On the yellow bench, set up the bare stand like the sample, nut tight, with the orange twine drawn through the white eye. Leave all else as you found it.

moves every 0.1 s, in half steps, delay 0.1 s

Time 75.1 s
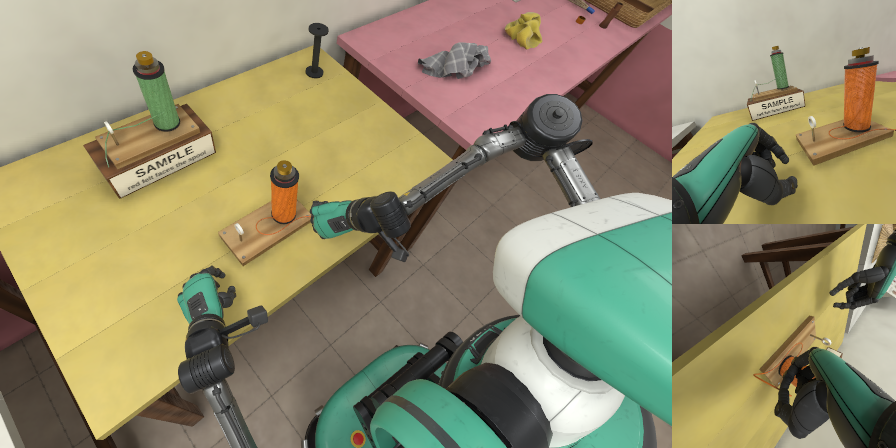C558 R519667363491555583421547460000t518540607i520551608m507544564r490543557l478541552e612605374 L469679321520582553563531428011t515473624i515439625m506457574r490460566l479461560e516681212

R476500473529462482500r500499502 Lt501490498i501506498m500500498r500500499l500500499
R471502481528462480500i500497498r500500501l500500501 Lt500497500i500499500m500499500r500499500l500501500
R470504486530462481500t500504498i500496498 Lm500500501r500499500
R469506489530462481500t500505497m500500499r500501499l500500499 Lm500500501r500500501l500500501
R469508489529460482500t500506497i500495497m500500498r500501498e471480476
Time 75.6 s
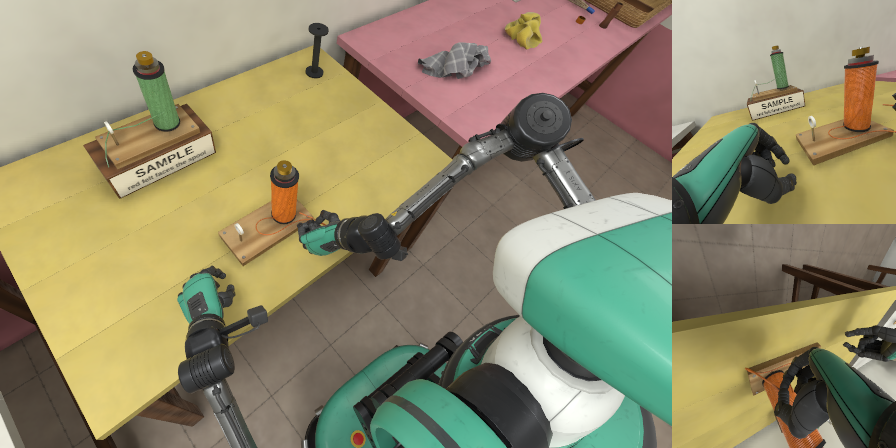C558 R511667357469535589448572454000t518540607i520551608m507545566r490542559l478541554e602601369 L469679321520582553563531428008t515470624i516438625m506456574r490459566l479461560e516681212

R469506492529462482500m500500497l500501498e473480477
R469506492529462482500t501507496i501494496r500501498e475490480
R467504493530462481500l500501499e479512490
R469506492530460481500e481518493
R469506492529460482500t501506497i501495497e483512492
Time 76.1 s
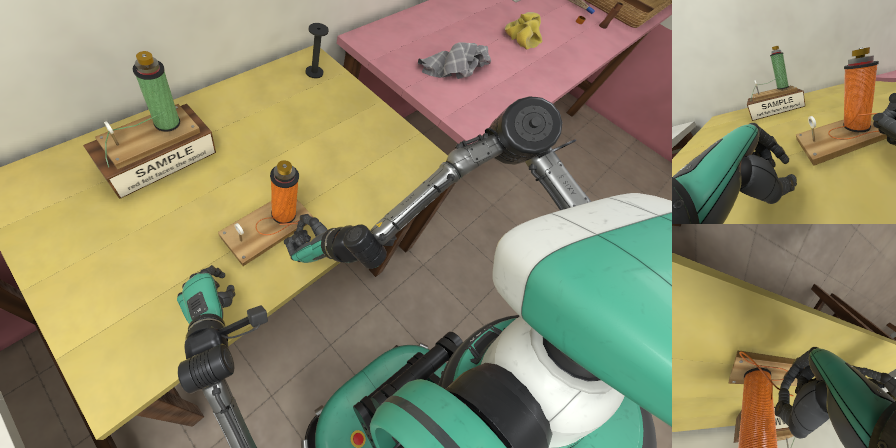C558 R501668355444519581478590463000t517540607i519551608m507545563r490543556l478542551e595599363 L469679321520582553563531428008t515470625i516437625m506456574r490460567l479461560e516681212

R467506493529462482500i501494497m500501499e484516494
R463504495530462481500t501507496e481510489
R460502500529462482500t501505497i501496497e485510491
R449504516522470486500t501506497i501495497e485526495
R442506535515480490500t501507496
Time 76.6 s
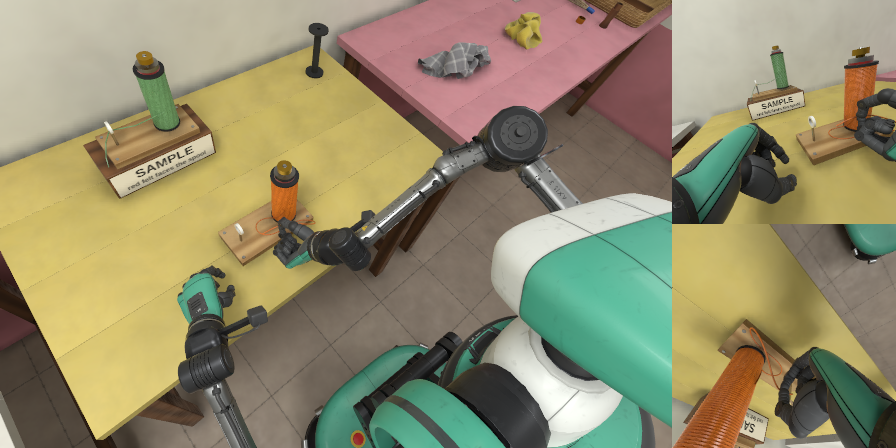C558 R490669353422513561504599485000t517540607i519551608m507545562r490543556l478542551e590602361 L469679321520582553563531428008t515470625i516437625m506456574r490460567l479461560e516681212

R450508537i501494496
R466506529
R484502515
Ri501495497
Rt501504498i501496498m500499501
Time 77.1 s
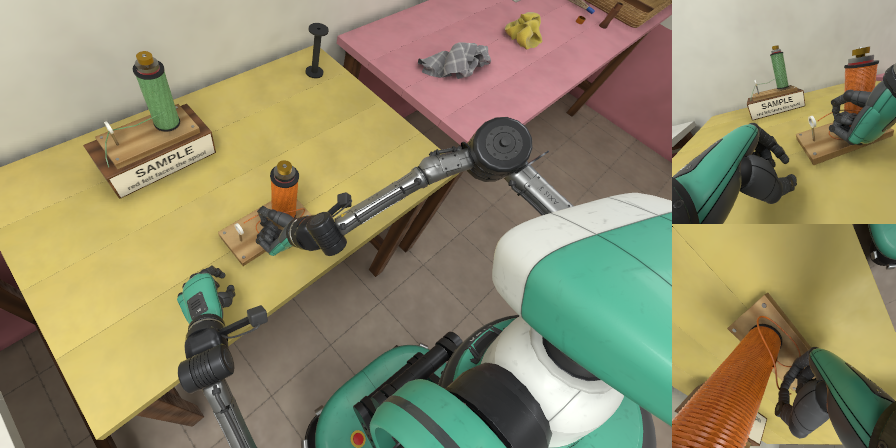C558 R481671360419512557508599490000t517540607i519551608m507545562r490543556l478542551e586607359 L469679321520582553563531428008t515470625i516437625m506456574r490460567l479461560e516681212

Ri501497498m500499502r500499501l501499501
Rm500499503r500499502l501499502
Rt500504498
Rm500500502
Rr500500501
hold
Rm500500501 L498492511498502497500
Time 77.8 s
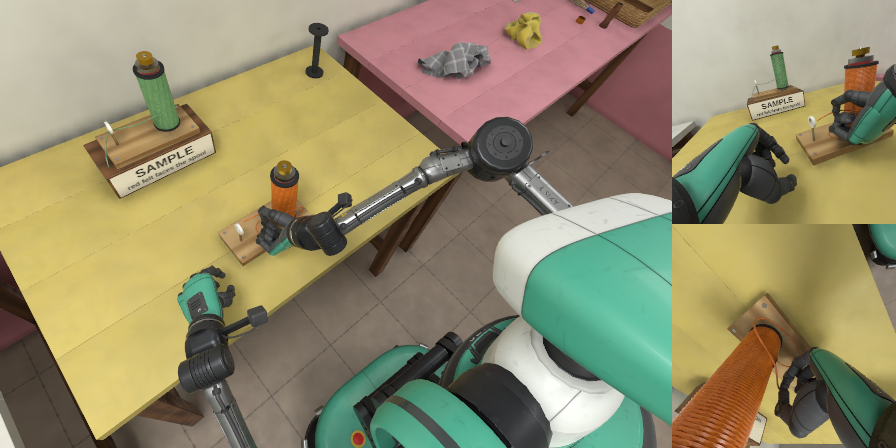C558 R481671360419512557508599490000t518540607i520551608m507544566r490542558l479541553e586607360 L469679321520582553563531428008t515470625i516437625m506456574r490460567l479461560e516681212

Rl500500501 L492476536493502493500
L485462559486500490500e430486566
L482458573485500488500
L486464578489500490500
L495476574494500494500
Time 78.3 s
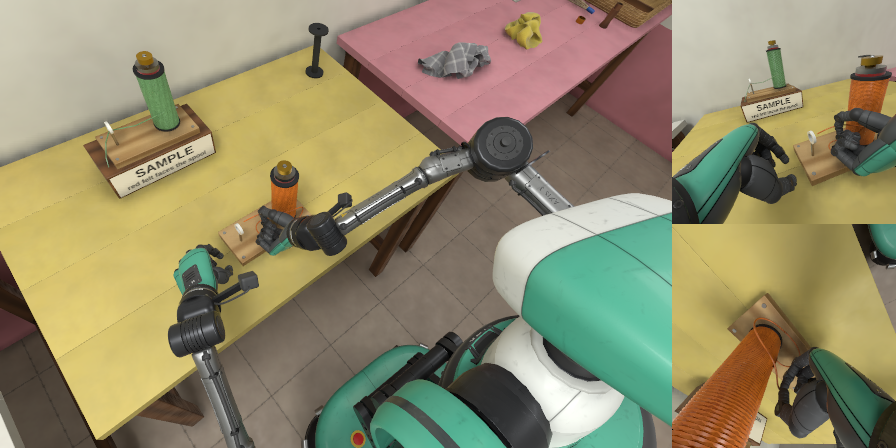C558 R481671360419512557508599490000t518540607i520551608m507544567r490542559l478541554e586607360 L467673332527585546564521426008t515470625i516437625m506456574r490460567l479461560e503678225

L500488557
L502496529
hold
hold
hold
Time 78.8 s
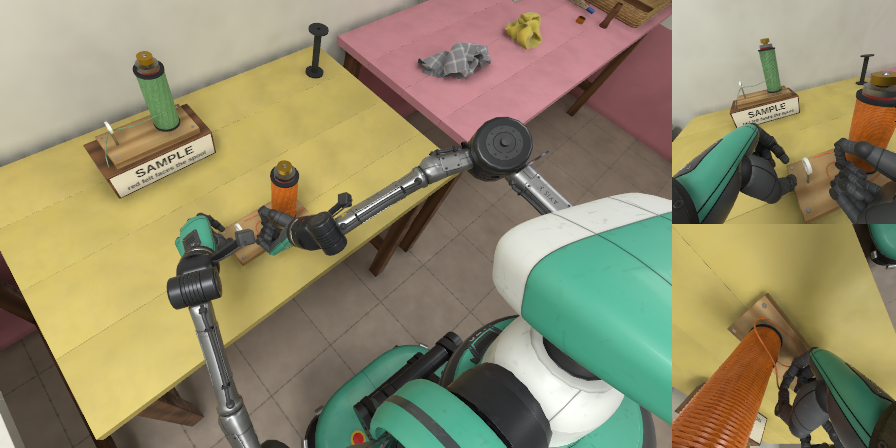C558 R481671360419512557508599490000t518540607i520551608m507544567r490542559l478541554e586607360 L466670343529585544564517425009t515470625i516437625m506456574r490460567l479461560e498675236

R501494490 L500502504498498501500
R502488480 L501504509
R502484473
R498486475e496504498
R490496480e491518496 L500498500
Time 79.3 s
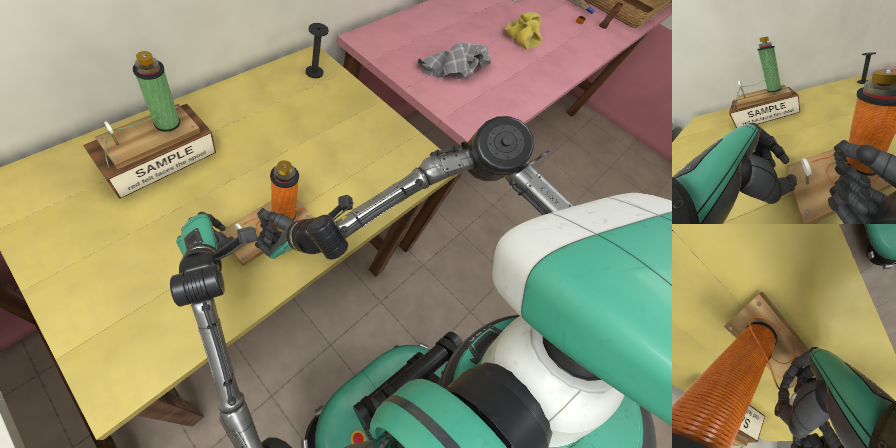C558 R481669357419512557508599490000t518540607i520551608m507544567r490542559l478541554e586606359 L466671344528586543565517425009t515470625i516437625m506456574r490460567l479461560e498675237

R480506484e486528492
R475508487e485534491
R475510487e485540491
R476512489e486538490
R479510492e488528489
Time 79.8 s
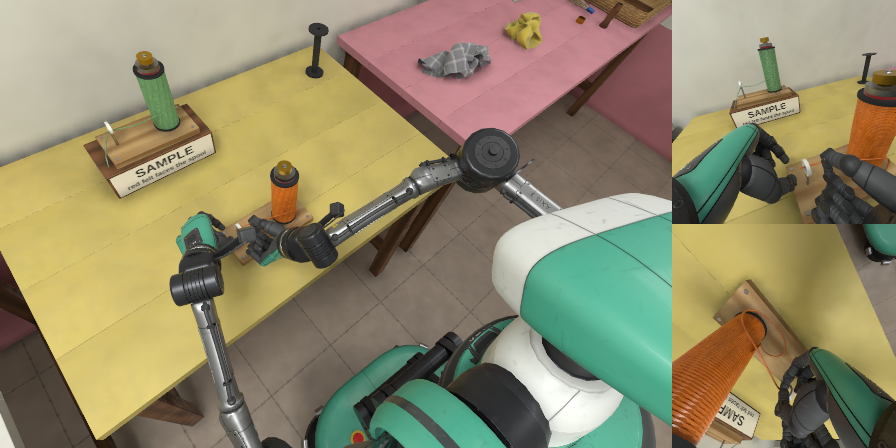C558 R476670353419513557508599490000t518540607i520551608m507544567r490542559l478541554e582613357 L466671344528586543565517425009t515470625i516437625m506456574r490460567l479461560e497675237

R488504496e493514493
hold
hold
hold
hold
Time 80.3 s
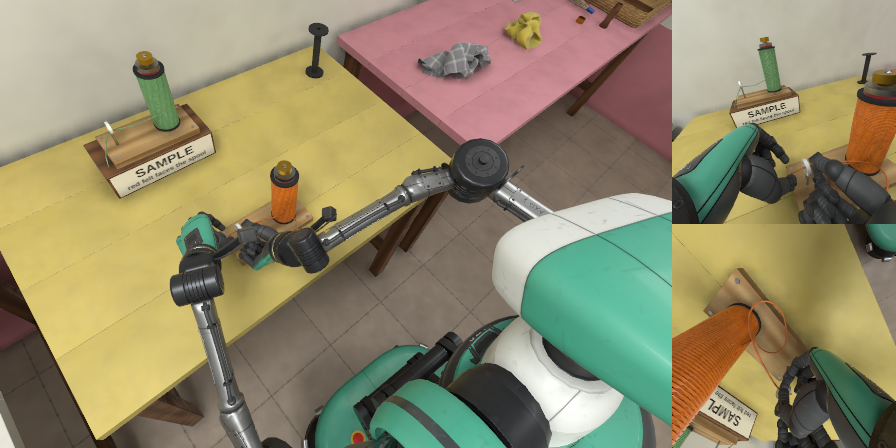C558 R473672352419513557508599490000t518540607i520551608m507544567r490542559l478541554e581617355 L466671344528586543565517425009t515470625i516437625m506456574r490460567l479461560e497675237

hold
hold
hold
hold
hold
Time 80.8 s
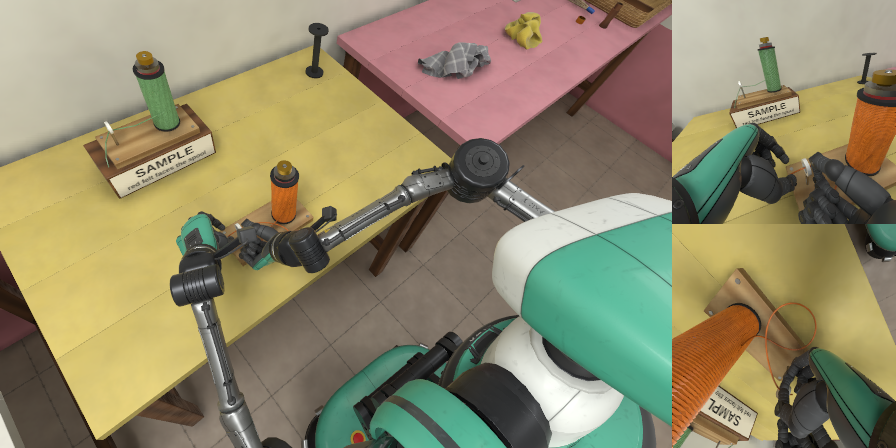C558 R473672352419513557508599490000t518540607i520551608m507544567r490542559l478541554e581617355 L466671345528586543565517425009t515470625i516437625m506456574r490460567l479461560e497675237

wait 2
L506510506
L513520509502500499500
L515524512
L510522512
L505514508
hold
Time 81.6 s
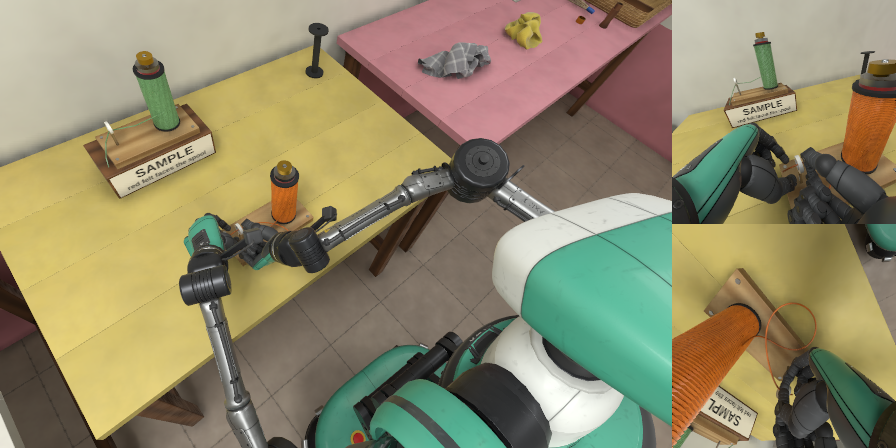C558 R473672352419513557508599490000t518540607i520551608m507544567r490542559l478541554e581617355 L469675347528585544565517426009t515470625i516437625m506456574r490460567l479461560e500677237

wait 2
Lt500494500i500505500
hold
Lt500494500i500505500
Lt500495500i501505500
Lt500495500i501505500
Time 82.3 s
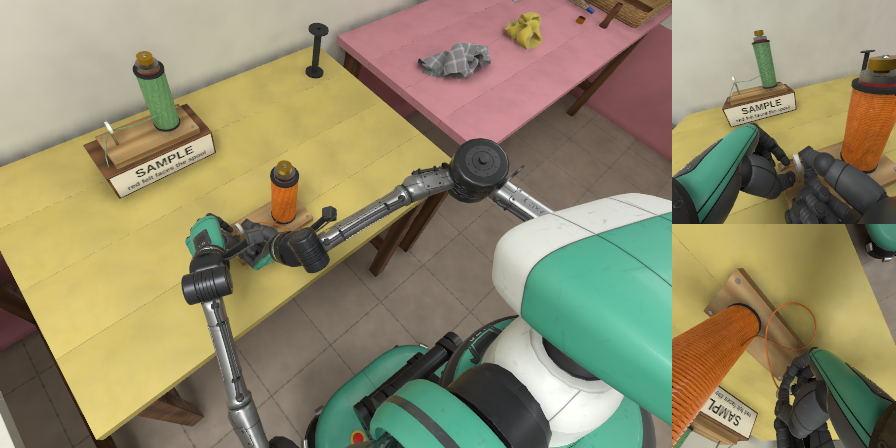C558 R473672352419513557508599490000t518540607i520551608m507544567r490542559l478541554e581617355 L469676347528585544565517426001t515465625i516442626m506456574r490460567l479461560e500677238

Lt500495500i501506500
Lt500495500i500505500
Lt500495498i500506498r500500499l500500499
Lt501490496i502510496m500500497r500500497l500500497
Lt501487495i502513495l501500497
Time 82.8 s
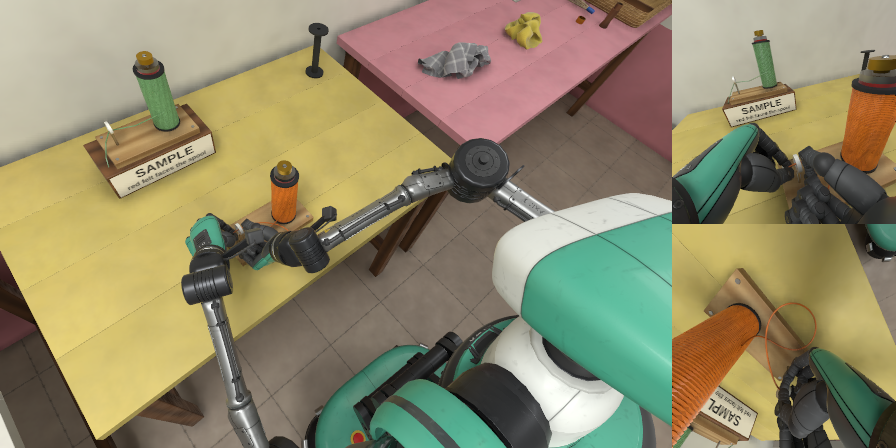C558 R473672352419513557508599490000t518540607i520551608m507544567r490542559l478541554e581617355 L469676347528585544565517426000t515459625i517448626m506456574r490460566l478461560e500677238

Lm500500497r500500497
Lm500500497r500500497l501499497
Lm500500497r500500497
Lm500500497r500500497
Lm500500497r500500497l500500498
Rt500502498i500498498m500500501r500499501l501499500 Lm500500497l500500498
Rt500497499i499505499m500499503r500498503l500500502e502510503 Lm500500497r500499497l500500498
R502498499t500491500i498511500m499500506r500498504l500500502 Lm500500497l500499498
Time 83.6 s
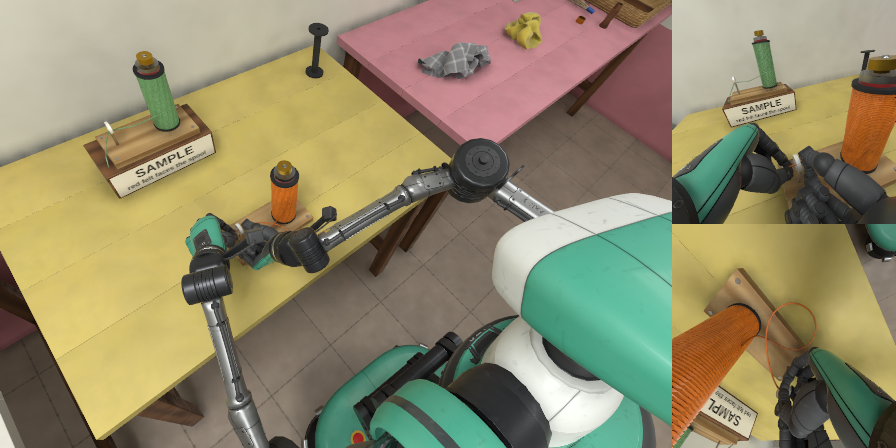C558 R473672352419513557508599490000t518540607i520551608m507544567r490542559l478541554e581617355 L469676347528585544565517426000t515458624i517449625m506456567r490460559l479460554e500677238

Rt500489500i498513500m500498504r500500502l500500502e506516506
R515496490503498501500m500499503r500500502l500500502e513522513 L488498489m500499498r499499499
R543494478m500500502r500500502e526522526 L469498470l500499499
R564486471508494497500l500500502e532502532 L451498453
R574478467521484492500r500500502 L442500442499500503500r500499499
